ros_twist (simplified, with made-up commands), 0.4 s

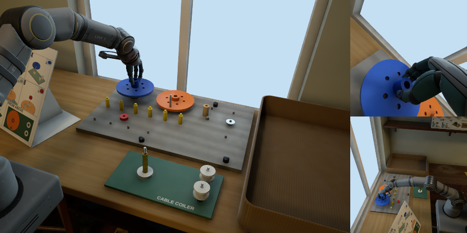R 677 -43 90, 0 1 -100, 100 0 0, 23, tips 13 21 104, 20 56 105, 5 56 105. Base. Camera -211 -500 613, 78 26 -56, 34 -94 4

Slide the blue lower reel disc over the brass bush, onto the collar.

twist: {linear: {x: -0.183, y: -0.141, z: 0.065}, angular: {x: 0.00, y: 0.00, z: 0.00}}
gripper: {position: 0.007}
thumb: {thumb_x: 0.002, thumb_y: 0.011, thumb_z: -0.004}
index: {index_x: 0.000, index_y: -0.007, index_z: -0.002}
middle: {middle_x: 0.000, middle_y: -0.007, middle_z: -0.002}
cmd_vel: {linear: {x: 0.000, y: 0.000}, angular: {z: 0.000}}
